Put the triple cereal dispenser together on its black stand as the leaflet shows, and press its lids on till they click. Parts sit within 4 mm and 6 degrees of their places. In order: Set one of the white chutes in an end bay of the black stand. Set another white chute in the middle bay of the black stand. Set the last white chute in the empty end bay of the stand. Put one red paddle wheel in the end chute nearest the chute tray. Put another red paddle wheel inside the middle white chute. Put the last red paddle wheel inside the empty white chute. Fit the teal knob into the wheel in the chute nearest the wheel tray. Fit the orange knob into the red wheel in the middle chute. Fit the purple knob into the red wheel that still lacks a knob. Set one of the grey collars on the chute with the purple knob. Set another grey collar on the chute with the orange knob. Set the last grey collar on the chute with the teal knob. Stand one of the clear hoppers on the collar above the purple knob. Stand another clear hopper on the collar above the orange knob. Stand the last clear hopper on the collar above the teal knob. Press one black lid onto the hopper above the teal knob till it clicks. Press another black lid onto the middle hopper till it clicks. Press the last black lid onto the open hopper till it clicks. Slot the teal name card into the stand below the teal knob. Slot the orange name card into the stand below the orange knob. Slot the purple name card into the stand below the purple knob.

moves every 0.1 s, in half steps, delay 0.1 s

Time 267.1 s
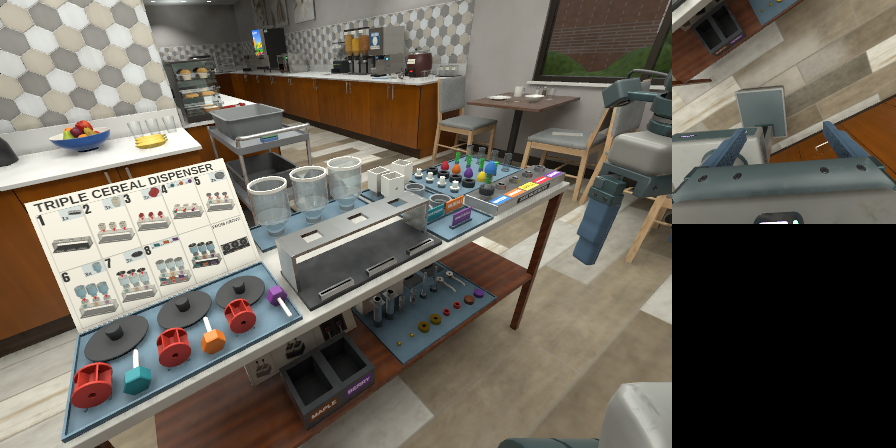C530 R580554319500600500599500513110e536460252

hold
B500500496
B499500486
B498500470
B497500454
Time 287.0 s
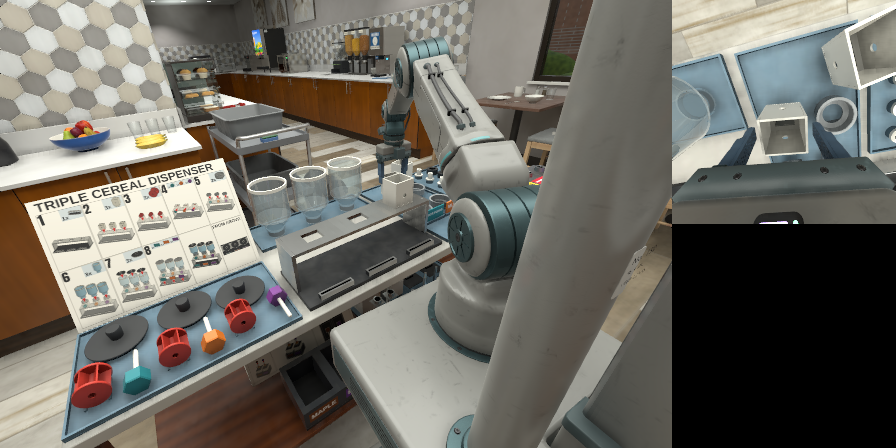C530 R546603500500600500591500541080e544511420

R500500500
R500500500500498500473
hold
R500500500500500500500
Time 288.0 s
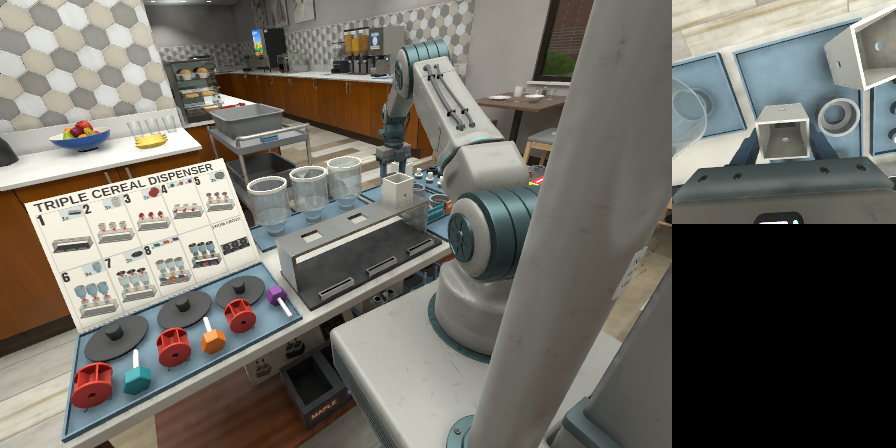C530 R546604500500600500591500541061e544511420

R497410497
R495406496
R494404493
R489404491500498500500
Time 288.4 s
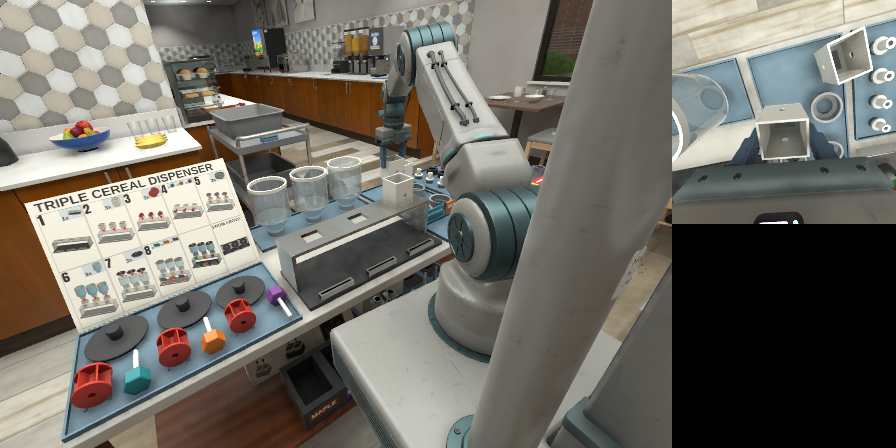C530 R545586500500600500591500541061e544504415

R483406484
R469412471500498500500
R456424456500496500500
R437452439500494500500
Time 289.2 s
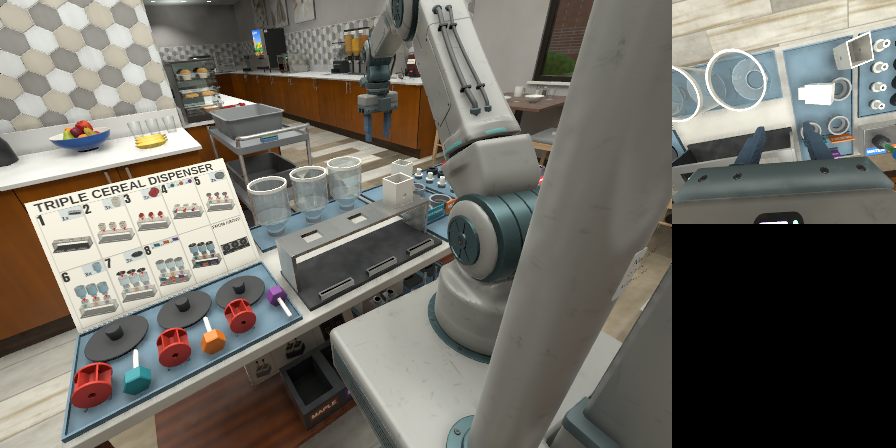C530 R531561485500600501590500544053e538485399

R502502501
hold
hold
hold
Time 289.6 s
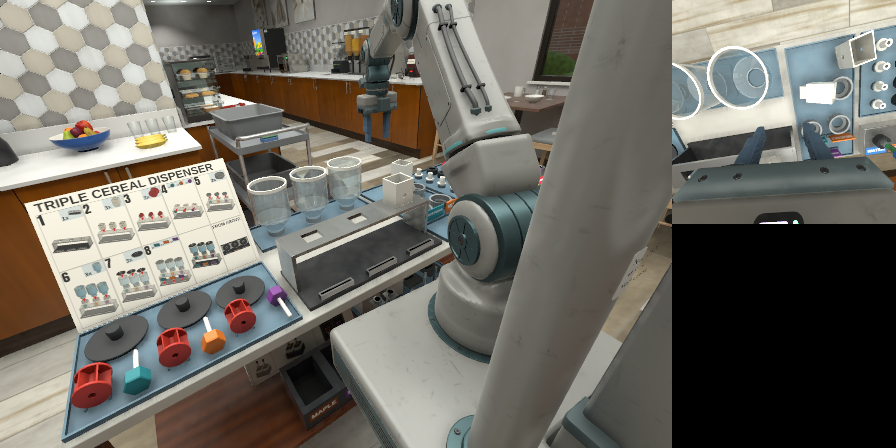C530 R530562484500600500589500545053e538485399

R507500503498510499500
R516502509496522498500
R526514516495538498500
R533526519492550499519
R539536522490560498500
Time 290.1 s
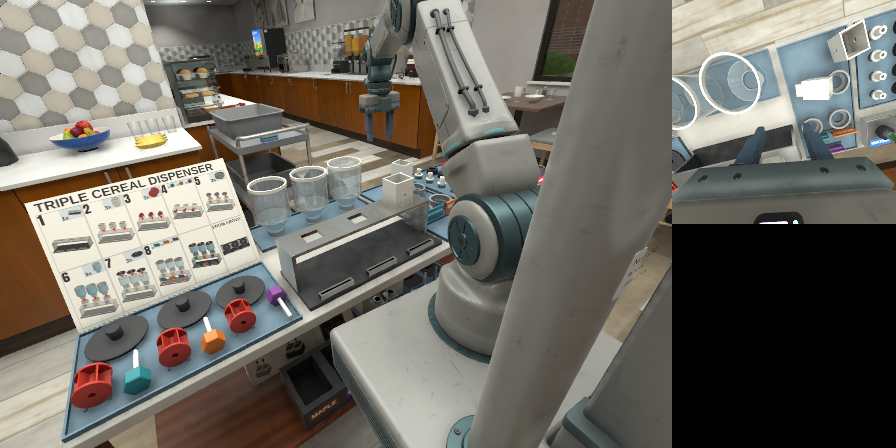C530 R533562486501600498595500532053e538487402

R542540523489564500500
R541542525491564500500
R541544525490564502500
R540544524490564502500
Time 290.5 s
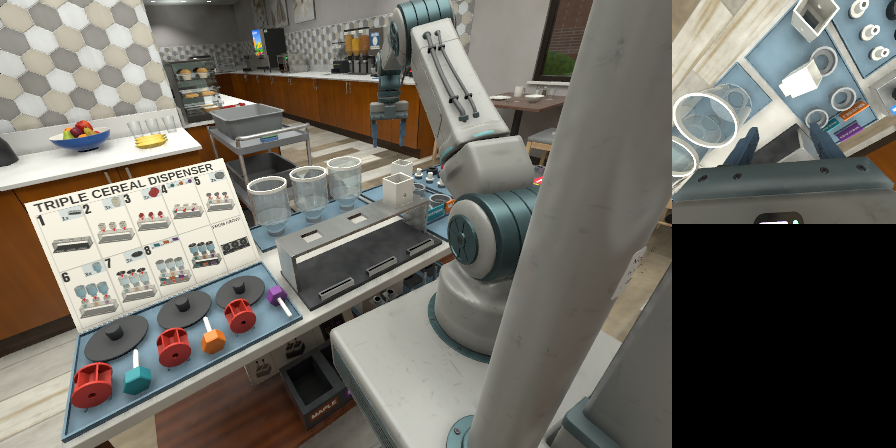C530 R541570491499600491599500489072e540496410

R540546524490564502500
R540546524491564505500
R539548526490564507500
R539548526492562508500
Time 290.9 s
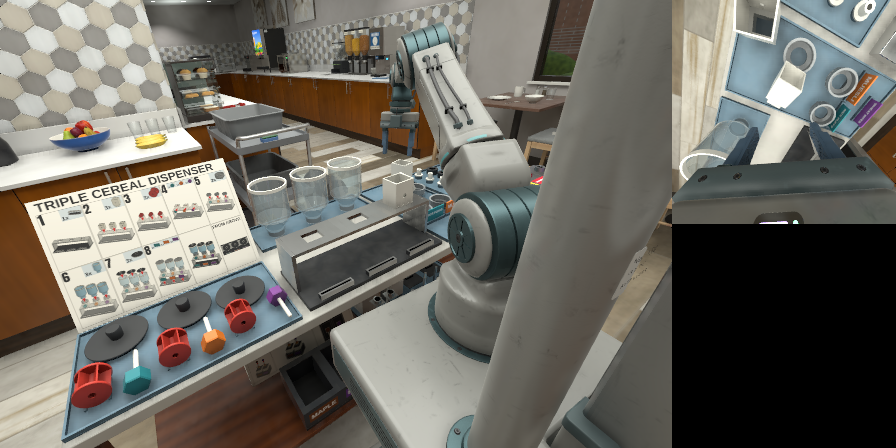C530 R549579496492599486585500447072e545507418

R536550527493562506500
R533552524495558506500
R530556522497550507500
R520550513498532505500
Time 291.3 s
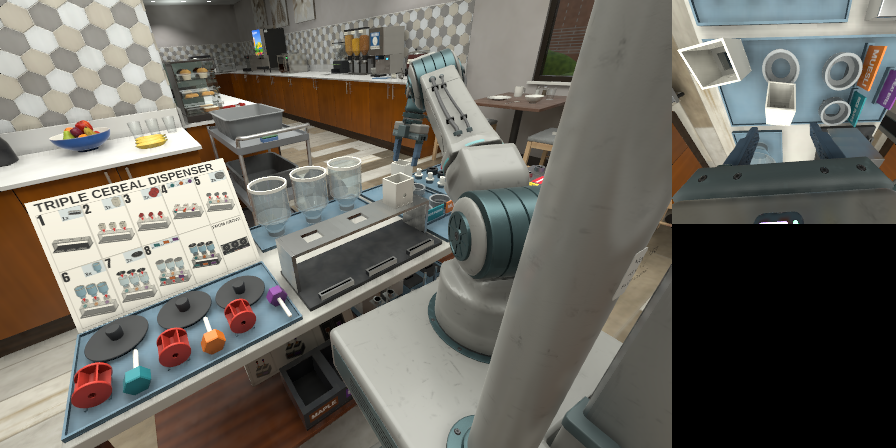C530 R556589501482597487555499416072e552518423

R508538506499514502500
R499520502
R497506501502500501500
R500500500
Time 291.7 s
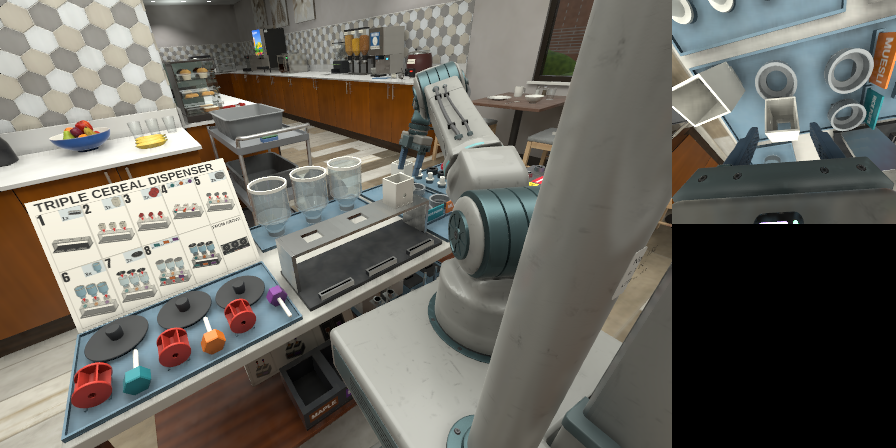C530 R559597503478597489542499409072e554523425

hold
R500500500
hold
hold
R496516500501500498500
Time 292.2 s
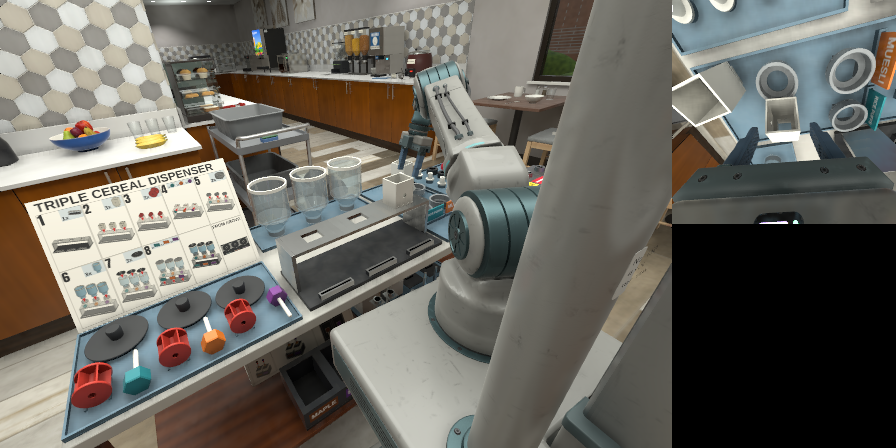C530 R559597503477597490542500409072e555522425

R489532500
R486546498
R488550497
R491546496
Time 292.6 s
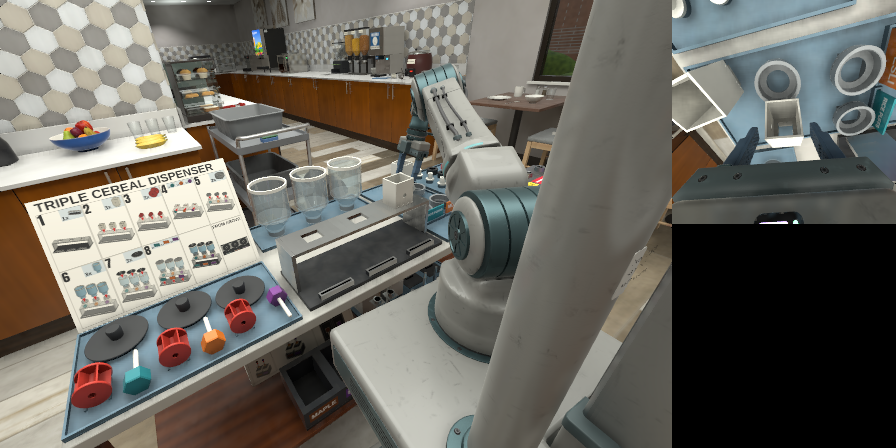C530 R557601503478597490542500409072e553524425

R492536494
R495520498501500498500
hold
hold
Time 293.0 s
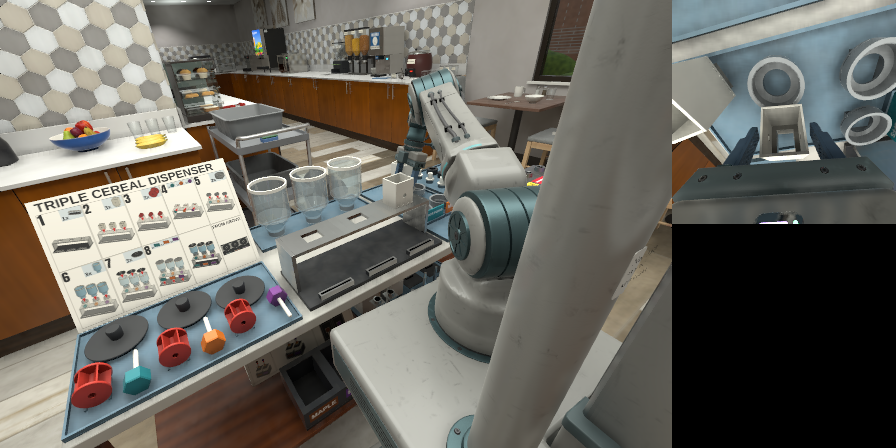C530 R555610502478597490542500409072e552526426

R500500500500500500473
hold
R500500500
hold
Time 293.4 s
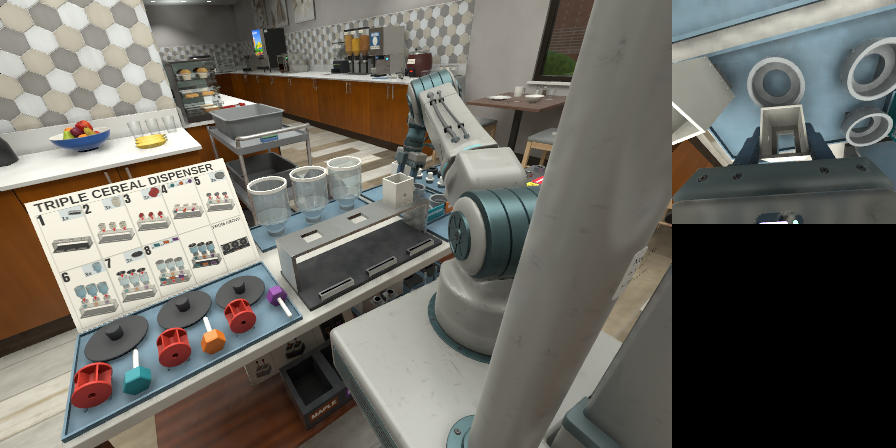C530 R555610502479597490542500409054e552526426

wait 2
R500476500
R500448500
R500420500
R497410497
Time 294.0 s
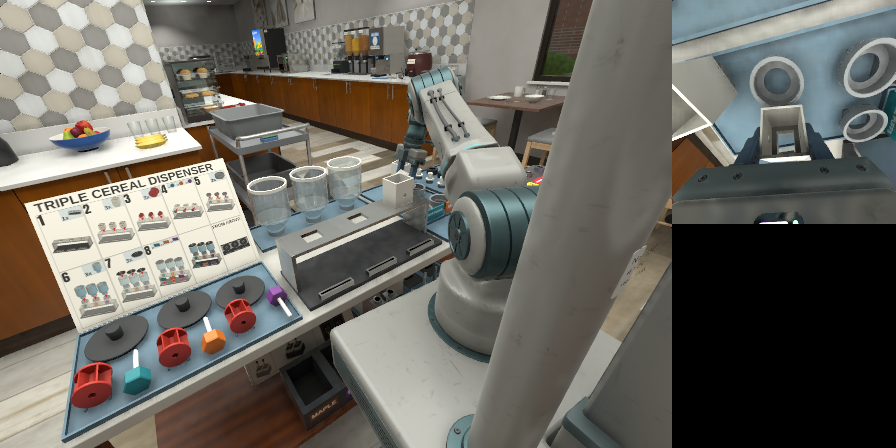C530 R555606502479597490542500409054e552524425

R495406496501500498500
R492404492502500496500
R491406491502498496500
R488406488502498495500
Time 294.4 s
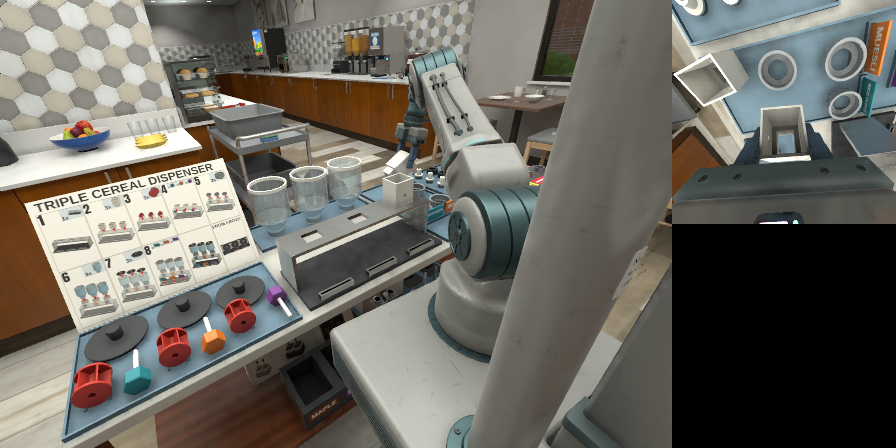C530 R555590501479597491542500409054e551514422

R481408483502498490500
R474408475506498487500
R459414464507498484500
R449424453510498478500
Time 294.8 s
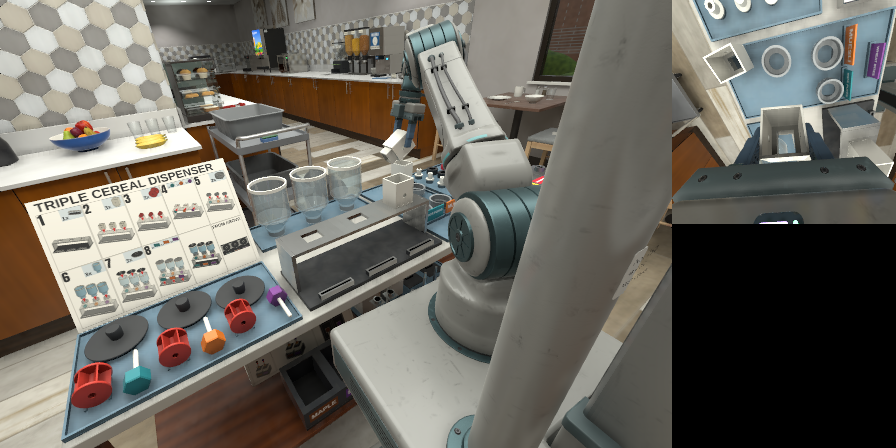C530 R551569498486599493543500410054e546503415

R435448440513496471500
R427472428515496465500
R427488419517494466500
R433494415517494466500e425440392
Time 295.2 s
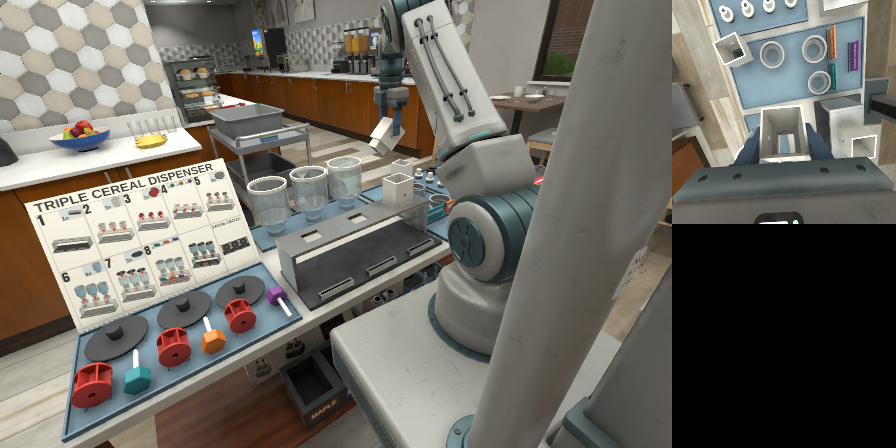C530 R539558486504600502545500411054e532486399

R440496410516496468500
R444496405516496468500
R452496402516496470500
R458496398516496470500
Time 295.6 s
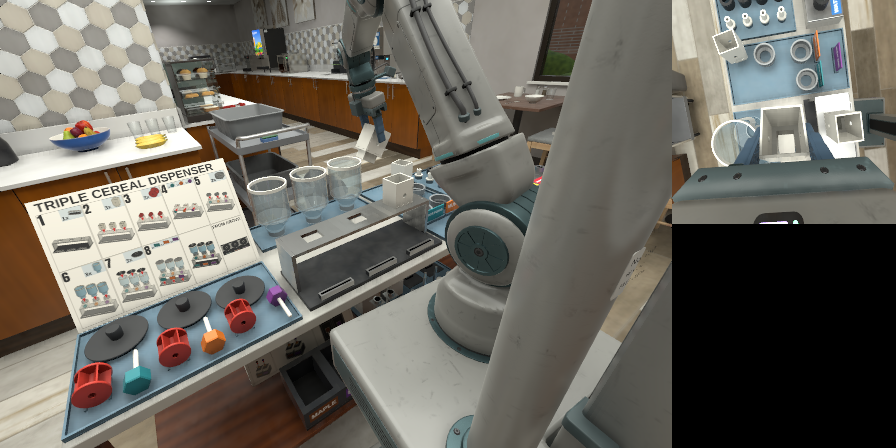C530 R526557469526595515548500412054e520475377

R463496396515496472500
R467496393515496472500
R471500393516498474500
R472506396516498474500
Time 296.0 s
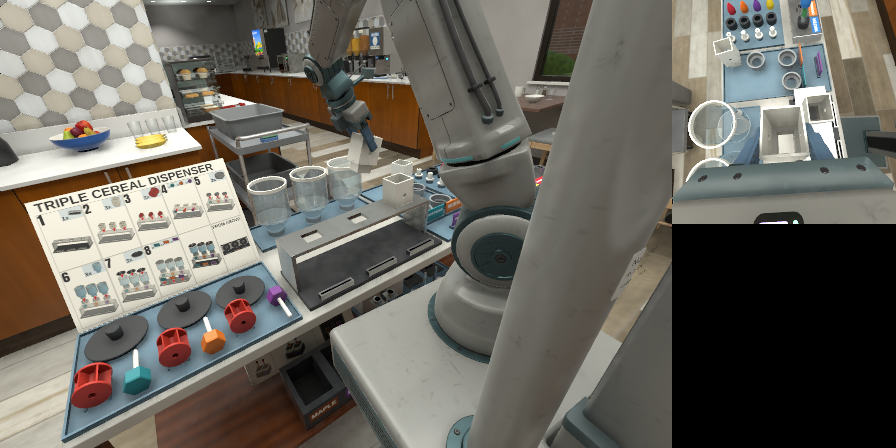C530 R519557451541588525551500414054e518468357

R472520400513498475500
R476534411512498477500
R482554433510498483500
R488568453505500489500
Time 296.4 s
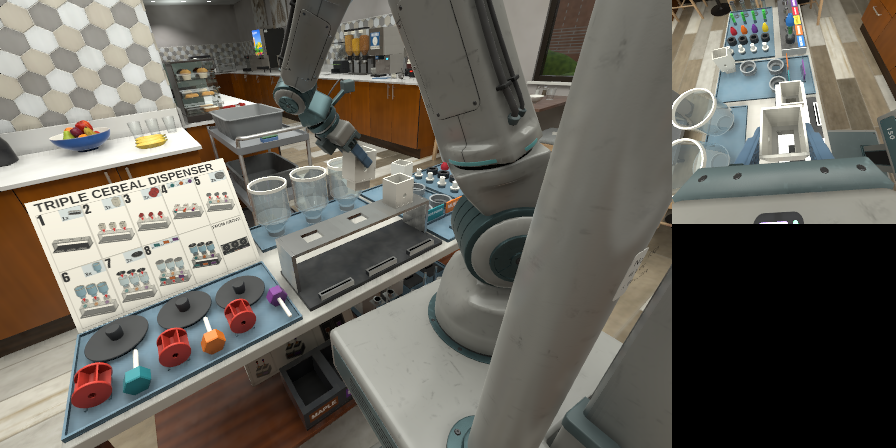C530 R513560428556575535553500415054e517466346

R494564475502500495500
R497548492
R500524500
R500508500
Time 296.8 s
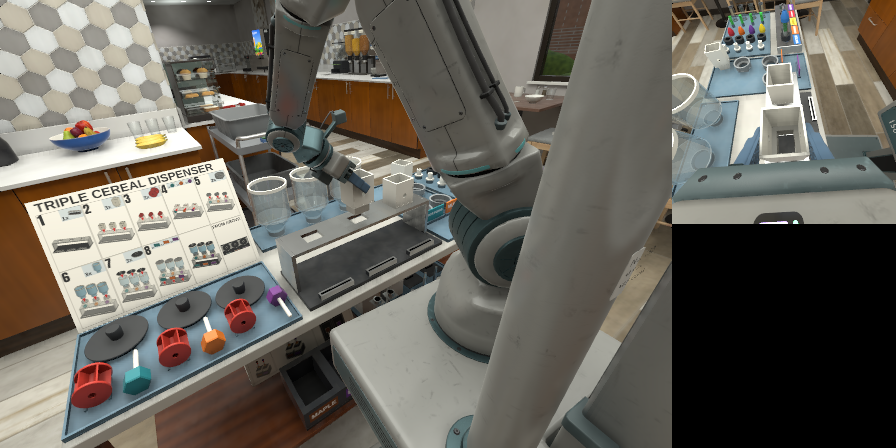C530 R511572422560570538553500415054e507470344

hold
hold
hold
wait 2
R501508503
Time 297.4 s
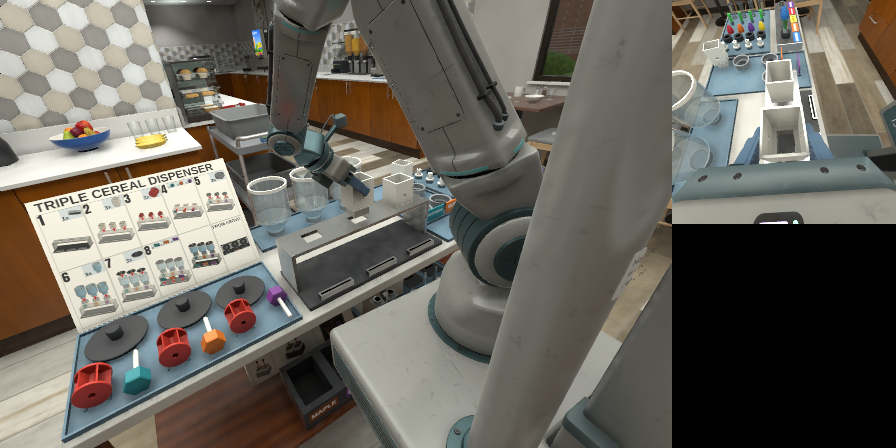C530 R511573422560571538553500415054e507471344

R500516504498500499500
R500524504
R498528504
R500530500
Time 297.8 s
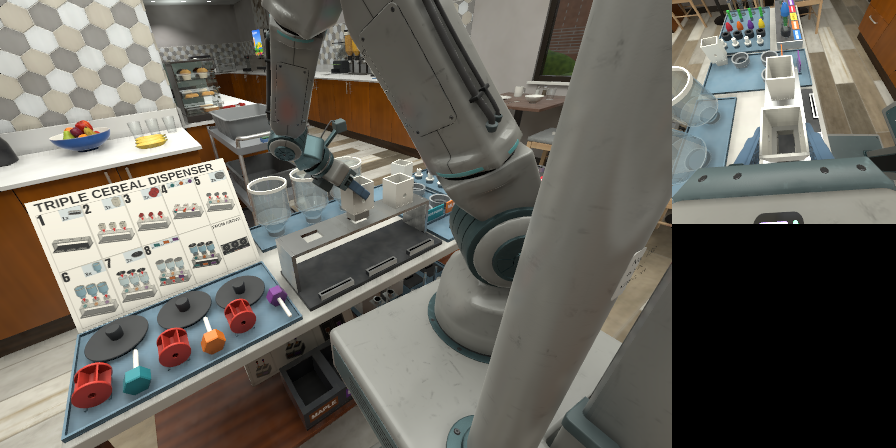C530 R511577422560571537553499416054e504472345

R500528500
R500526500
R500522500
R500514500
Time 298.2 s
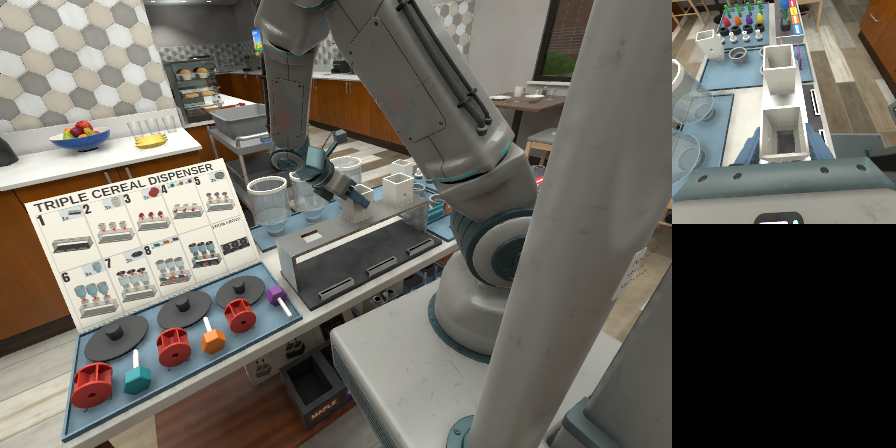C530 R511582423560571537553499416054e499475347

hold
hold
R500500500497500501514
hold
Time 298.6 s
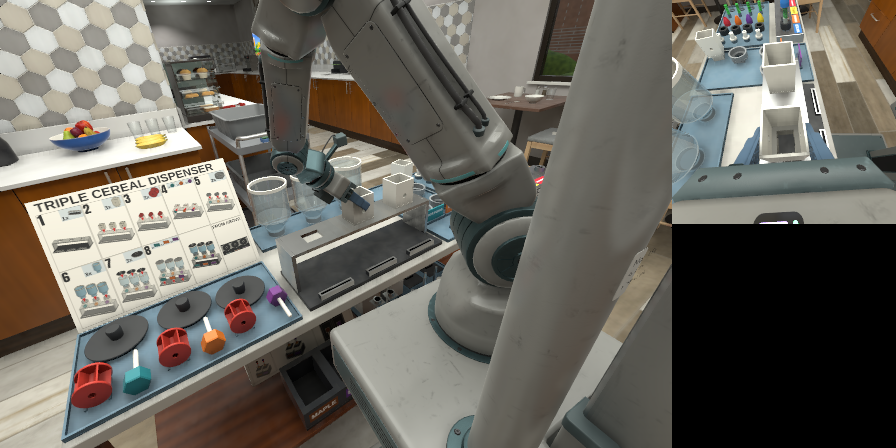C530 R511583422560570538553500415054e498476347

R502498501
hold
hold
hold
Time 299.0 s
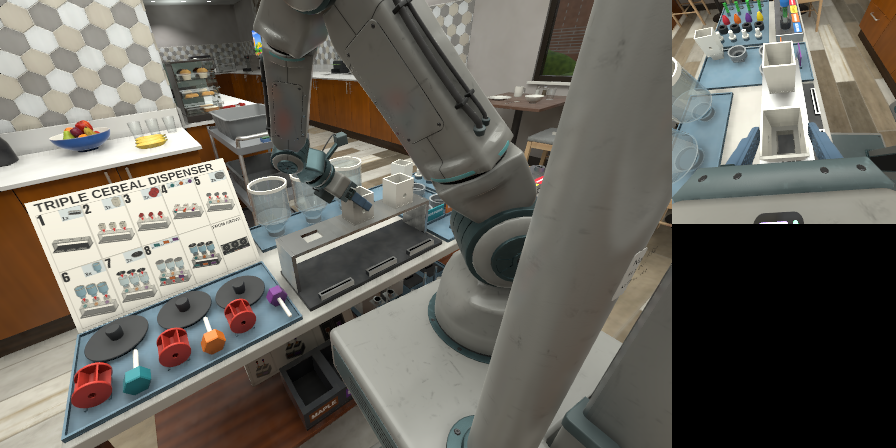C530 R511583423560571537553499415068e499476347

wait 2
R500476500
R500454500
R500444500
R503452508
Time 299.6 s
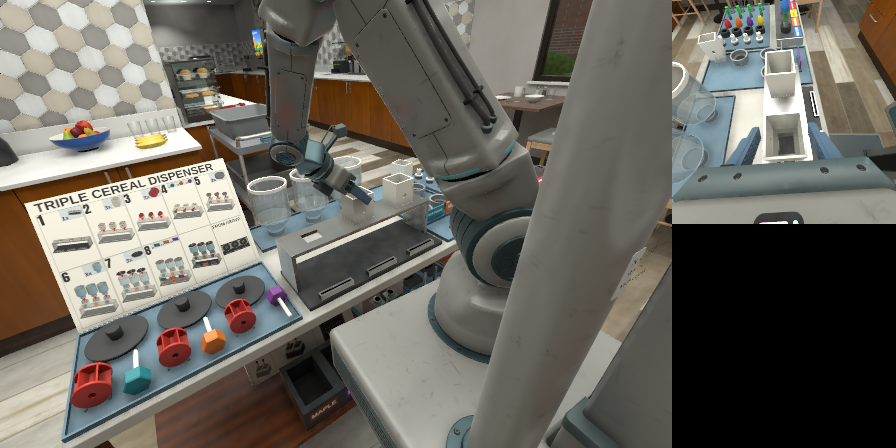C530 R511577422560571537554499416068e502474346

R507464534499500502500
R515478564498498504512
R524488589498496505500
R526494604495496506500
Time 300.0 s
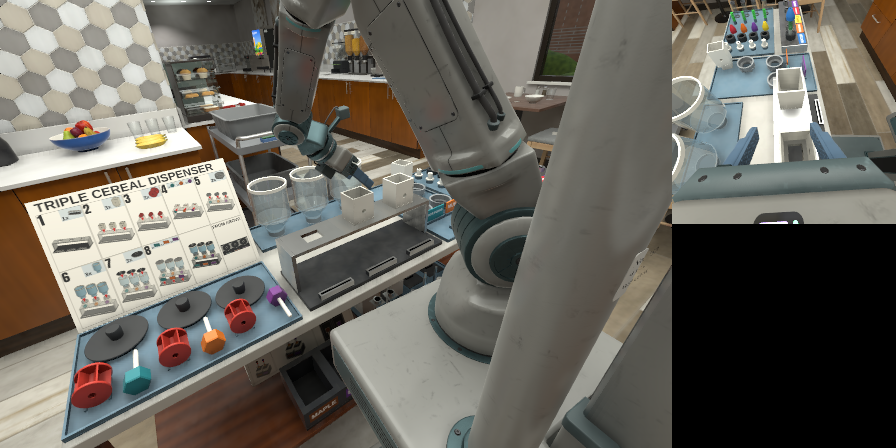C530 R513571431558572537554499416080e507471348

R528496609495496506500
R529500612497494507500
R527502613496494509500
R529502612496494509500
